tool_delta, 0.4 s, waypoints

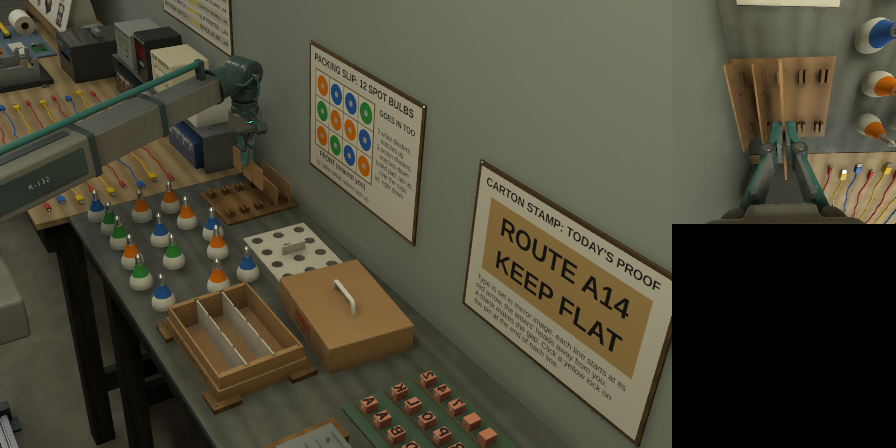R -206 921 1827, 0 100 0, -85 0 -53, 2. Base. Camera 1868, 1 52 85, 100 -2 0

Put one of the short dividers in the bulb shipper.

R649576466499499456498 B500500500
